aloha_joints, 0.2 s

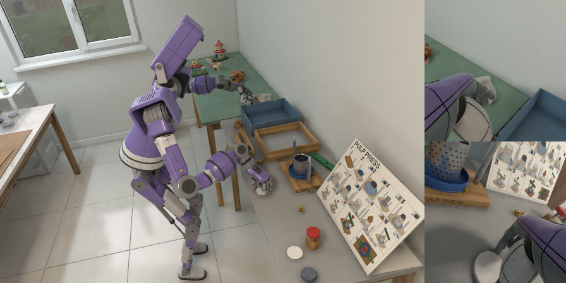R joints 39 36 -36 112 2 -91 73, 470 -225 15, 1 -1 -100, 83 -56 1, 36, tips 15 10 124, 15 78 125, 6 44 71, -10 41 63. L joints -5 56 28 111 28 -53 96, 455 519 142, 60 -22 -77, -34 -94 0, 96, tips 15 12 123, 21 -106 124, 4 -106 125, -13 -107 122. Torso joints 457. Base. Camera 396 -1320 998, -10 84 -54, 99 4 -12
[-0.086, 0.973, 0.480, 1.933, 0.497, -0.925, 1.675, 1.00, 0.015, 0.012, 0.123, 0.021, -0.106, 0.124, 0.004, -0.106, 0.125, -0.013, -0.107, 0.122, 0.674, 0.620, -0.633, 1.960, 0.036, -1.584, 1.268, 0.38, 0.015, 0.010, 0.124, 0.015, 0.078, 0.125, 0.006, 0.044, 0.071, -0.010, 0.041, 0.063, 0.457, 0.000, 0.000, 0.000]

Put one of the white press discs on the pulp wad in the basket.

[-0.086, 0.972, 0.480, 1.933, 0.497, -0.925, 1.675, 1.00, 0.015, 0.012, 0.123, 0.021, -0.106, 0.124, 0.004, -0.106, 0.125, -0.013, -0.107, 0.122, 0.678, 0.619, -0.632, 1.968, 0.038, -1.594, 1.266, 0.23, 0.016, 0.013, 0.124, 0.015, 0.074, 0.125, 0.006, 0.044, 0.071, -0.010, 0.041, 0.063, 0.457, 0.000, 0.000, 0.000]
